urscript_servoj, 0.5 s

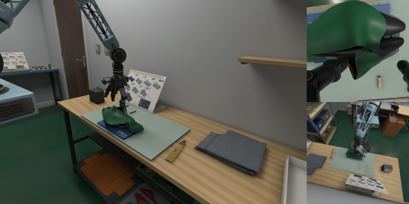R joints -14 37 -25 119 30 31 -106, 610 -72 160, -2 0 -100, 30 96 -1, 89, tips 0 -29 176, 30 124 157, 0 83 178, -30 125 157. Torso joints 583. Base. Camera -36 -726 514, 79 50 -36, 55 -84 4
servoj([-0.2382, 0.6471, -0.4443, 2.0841, 0.5193, 0.5343, -1.8564])
rq_move(107)
set_thumb([0.000, -0.029, 0.176])
set_index([0.030, 0.124, 0.157])
set_middle([0.000, 0.083, 0.178])
set_ring([-0.030, 0.125, 0.157])
set_torso([0.583])
set_base([0.000, 0.000, 0.0000])

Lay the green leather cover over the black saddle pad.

servoj([-0.2102, 0.6961, -0.3982, 2.0765, 0.5454, 0.4858, -1.8685])
set_ring([-0.030, 0.124, 0.158])
set_base([0.000, 0.000, -0.0003])
